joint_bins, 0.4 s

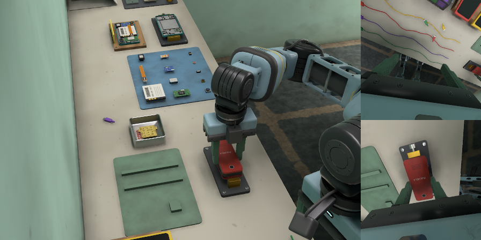R joints 0 79 46 127 90 -105 132, 348 -464 51, 1 0 -100, -98 21 -1, 47. L joints 153 5 -86 85 -61 98 -97, 430 -46 242, 0 0 -100, 0 -100 0, 110. Torso joints 310. Camera 777 227 805, -32 -71 -62, -91 42 -2

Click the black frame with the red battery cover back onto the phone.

127 126 126 128 125 130 127 83 128 128 128 128 128 128 128 255 128
